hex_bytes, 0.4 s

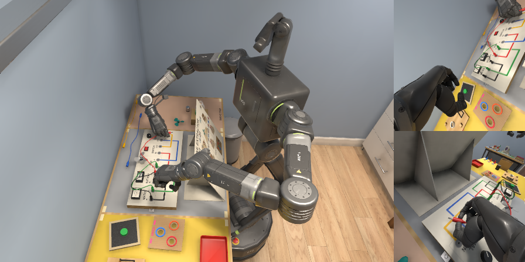R -120 1061 1035, 34 93 12, 34 -1 -94, 2, tips 18 34 106, 19 56 108, 6 45 63, -10 43 56, -22 42 51. L -84 868 572, -15 98 -14, 86 6 -50, 9, tips 18 -30 106, 18 -64 108, 6 -44 74, -10 -40 66, -21 -39 59. Base. Camera 1118, 2 70 71, 100 -4 0

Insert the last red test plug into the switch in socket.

6FF8E66547BA4AE844FFA8008008008008008008007FC8138017F78128097FF810800800800800800800E71800800800800800800800800800800800800800800800800800800
